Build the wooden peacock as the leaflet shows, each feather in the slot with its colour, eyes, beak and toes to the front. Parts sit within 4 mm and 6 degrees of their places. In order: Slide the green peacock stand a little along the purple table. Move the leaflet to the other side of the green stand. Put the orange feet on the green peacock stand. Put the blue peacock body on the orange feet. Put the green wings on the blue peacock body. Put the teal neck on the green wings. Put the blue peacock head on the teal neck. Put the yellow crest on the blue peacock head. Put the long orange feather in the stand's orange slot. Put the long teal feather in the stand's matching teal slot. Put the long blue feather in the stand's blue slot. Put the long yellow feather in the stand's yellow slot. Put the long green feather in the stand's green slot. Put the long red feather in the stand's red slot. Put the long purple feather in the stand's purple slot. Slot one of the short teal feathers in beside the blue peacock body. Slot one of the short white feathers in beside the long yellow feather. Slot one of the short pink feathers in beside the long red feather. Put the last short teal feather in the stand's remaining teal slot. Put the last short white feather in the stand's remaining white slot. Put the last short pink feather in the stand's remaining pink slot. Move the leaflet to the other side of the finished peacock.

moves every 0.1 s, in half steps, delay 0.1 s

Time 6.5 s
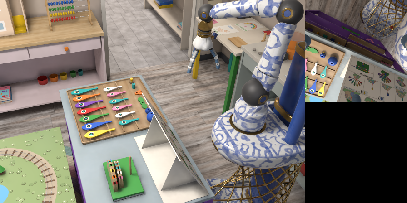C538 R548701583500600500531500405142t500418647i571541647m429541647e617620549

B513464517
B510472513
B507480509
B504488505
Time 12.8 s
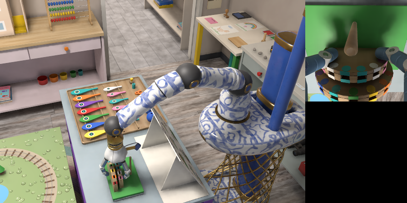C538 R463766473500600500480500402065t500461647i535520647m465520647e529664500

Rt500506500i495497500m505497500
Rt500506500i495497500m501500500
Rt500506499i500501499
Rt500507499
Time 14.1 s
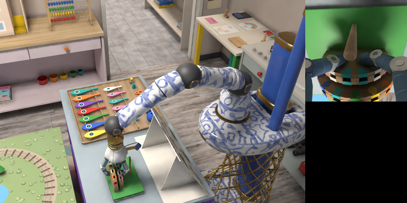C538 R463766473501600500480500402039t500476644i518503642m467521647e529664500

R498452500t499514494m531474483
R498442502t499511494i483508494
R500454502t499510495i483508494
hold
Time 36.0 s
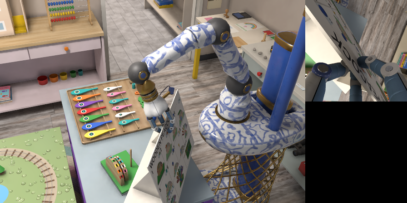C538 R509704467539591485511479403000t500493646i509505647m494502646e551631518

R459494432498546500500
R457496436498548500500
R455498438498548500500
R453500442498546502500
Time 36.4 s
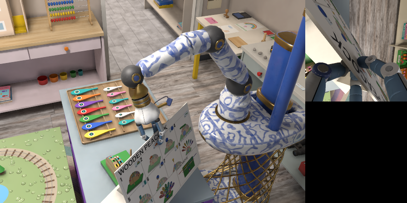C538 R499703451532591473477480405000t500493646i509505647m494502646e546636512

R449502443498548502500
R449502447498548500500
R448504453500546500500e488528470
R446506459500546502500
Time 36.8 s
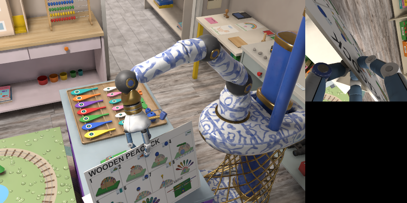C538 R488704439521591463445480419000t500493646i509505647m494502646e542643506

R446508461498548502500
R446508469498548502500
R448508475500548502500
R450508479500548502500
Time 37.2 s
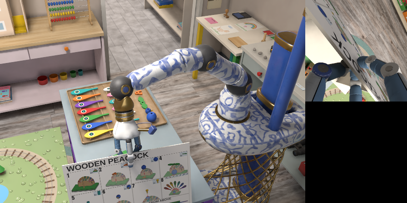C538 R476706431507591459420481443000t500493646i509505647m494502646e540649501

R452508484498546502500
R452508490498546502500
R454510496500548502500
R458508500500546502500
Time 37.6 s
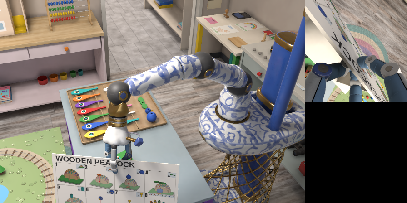C538 R466709428493591459405481474000t500493646i509505647m494502646e539653497

R460508502500546502500
R464506506498542502500
R470506506498538500500
R476502506500532500500
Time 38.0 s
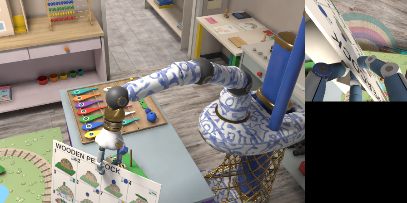C538 R457711428480591464402481507000t500493646i509505647m494502646e538657494

R482502506500524502500
R488502506500516502500
R492498506500512500500
hold
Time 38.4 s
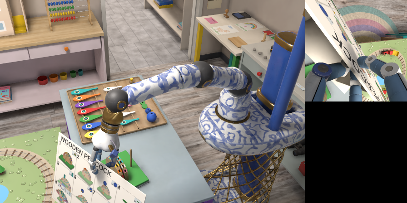C538 R453712429474591468405481523000t500493646i509505647m494502646e538659493

hold
R502498500500500502500
hold
hold
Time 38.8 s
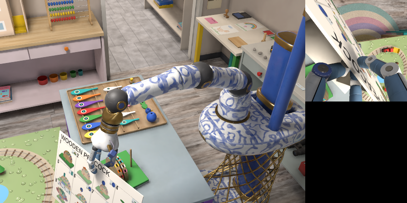C538 R453712430473591469405480525000t500493646i509505647m494502646e538658493

hold
hold
R500496500
hold
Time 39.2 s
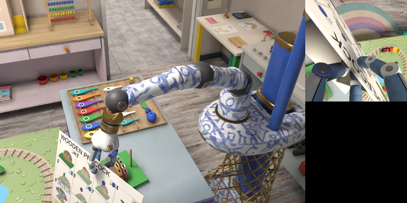C538 R453712430473591469405480525000t500493646i509505647m494502646e538658493

hold
R502504498500496500500
R502514496500494500500
R502522494500492500500
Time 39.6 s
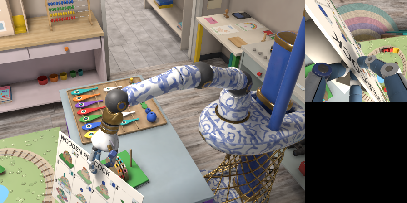C538 R453713429474591468405480523000t500493646i509505647m494502646e538659493

R502528496500494500500
R506526504498496500500
R510520510
R516514518
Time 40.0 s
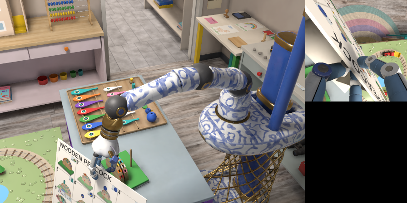C538 R454719429475591467404481519000t500493646i509505647m494502646e539658493

R522512524
R524512528
R522512528
R520512524e522478502
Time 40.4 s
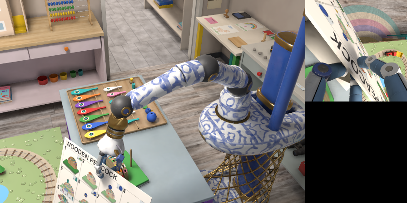C538 R458722434474591466404480520000t500493646i509505647m494502646e544650495

R518512520e518484500
R514510516502500500500e510488504
R508508514
R504506508
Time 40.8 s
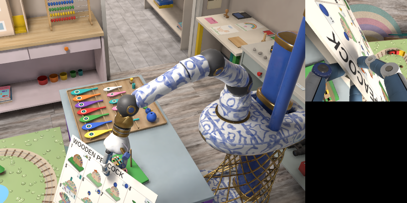C538 R462724438474591467404480519000t500493646i509505647m495502646e547646496

hold
hold
Rt500512493i483490489m516492489
Rt500504498i494496497m506497497
Rt500499500i501500500m499500500
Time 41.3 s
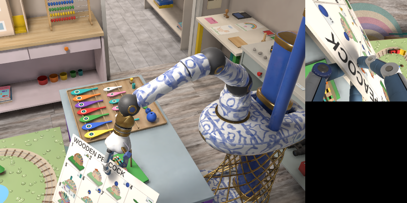C538 R462725439474591467404480519002t500492646i510505647m494503647e547646496

Rt500499500i501500500m499501500
Rt500498500i501501500m499501500
Rt500498499i501501499m498501499
Rt500495500i504502499m495503500
Rt500488500i509505499m488507500
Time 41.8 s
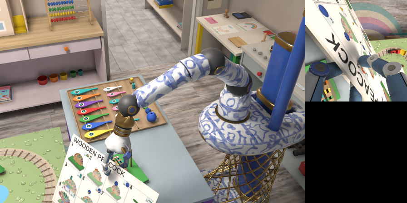C538 R462725439475591467404480519007t500489646i512507647m491504646e547646496

Rt500484501i513507500m486509501
Ri510506500m488508500
Rm493505500
Ri502501500
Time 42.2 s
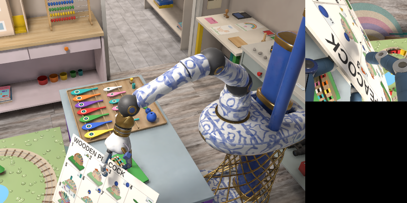C538 R462725439475591467404480519037t500473647i524513647m477513646e547646496

hold
hold
R500498500
R500496502
R502492504
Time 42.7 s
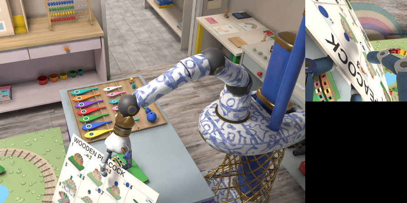C538 R462725439475591467404480519039t500473647i524514647m476514646e547646496

R506480508
R510466512
R516450522502500498500
R520442532506500496500
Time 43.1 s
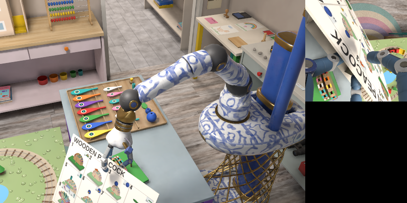C538 R464718442475591467404480519039t500473647i524514647m476514646e550642499

R518448546510500494500
R517462556516502490500
R513482566520502488500
R511500572520500488500
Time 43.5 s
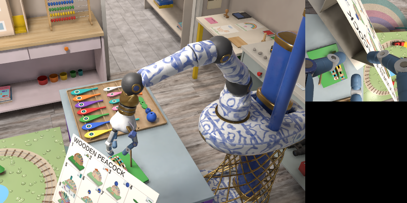C538 R468710454480595477403484518039t500473647i524514647m476514646e553638503

R507512578520500488500
R505520578518500488500
R505524576516502490500
R505524576516502490500
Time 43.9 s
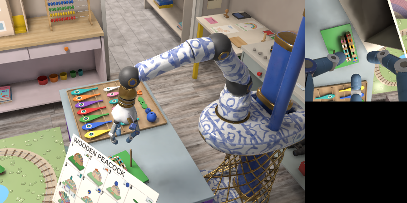C538 R469714471488599490402489516039t500473647i524514647m476514646e552636505

R503526576516500490500
R501528574516500490500
R501530574516502490500
R503530572516502488500
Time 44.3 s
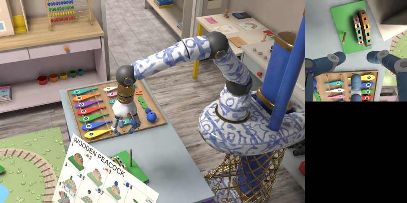C538 R470720488495600502401495516039t500473647i524514647m476514646e550637507

R501530572516500488500e482512496
R501532572516500490500e484512496
R503532572514500492500e484512500
R501530574512502492500
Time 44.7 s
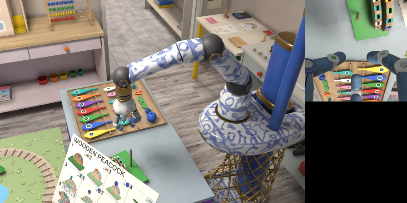C538 R471727504502599513401500516039t500473647i524514647m476514646e546639507

R501530574512502492500
R501532572512500492500
R501532574510500492500
R499530574510500494500
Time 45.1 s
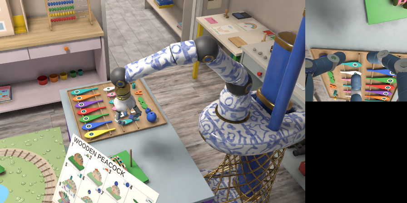C538 R471734521509597521402505517039t500473647i524514647m476514646e541642509

R499530574510502494500
R501530572508502494500
R501530574506500494500
R501530574506500496500
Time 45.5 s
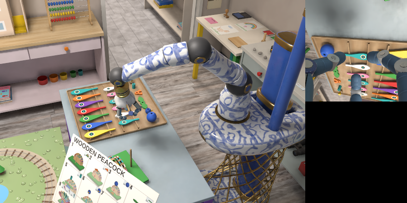C538 R471741537513596526402509518039t500473647i524514647m476514646e536645513

R501528574506500496500
R501528574504498496500
R503528574502494496500
R503528576502492494500
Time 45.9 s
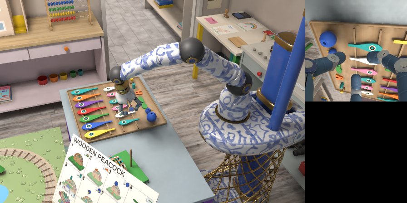C538 R472747554516594529402511516039t500473647i524514647m476514646e530648518

R503528576500488494500
R501526576498486494500
R503524576498484494500
R503526576496484496500
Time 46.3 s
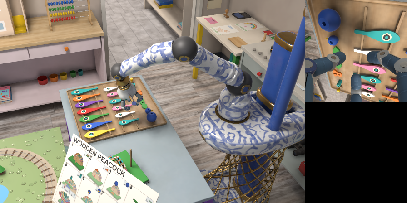C538 R472753571518594530402517506039t500473647i524514647m476514646e525651526

R505524576494482496500
R505524576492482498500e484510548
R507524576490482500500
R507522578486482502500
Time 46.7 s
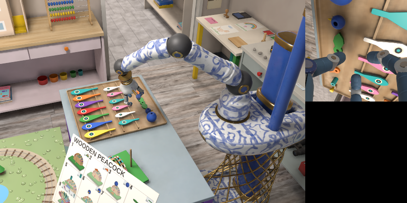C538 R473759587516595526402518492039t500473647i524514647m476514646e521653538

R509520578484482504500
R509522578484482504500
R511522578484480506500
R511522578484482508500
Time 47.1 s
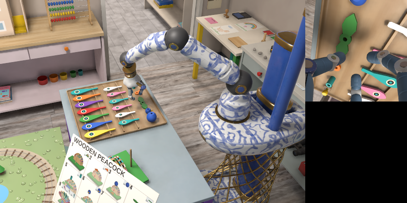C538 R475764604510598516404514476039t500473647i524514647m476514646e521654555

R513522578484484508500
R513524576484488508500
R513524570484494508500
R513520562486496508500
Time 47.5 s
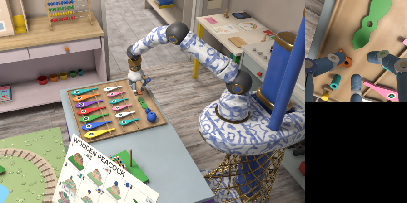C538 R477769621504600505406505466039t500473647i524514647m476514646e524659574

R510514544492498508500
R508510528496500506500
R504504514498500502500
hold
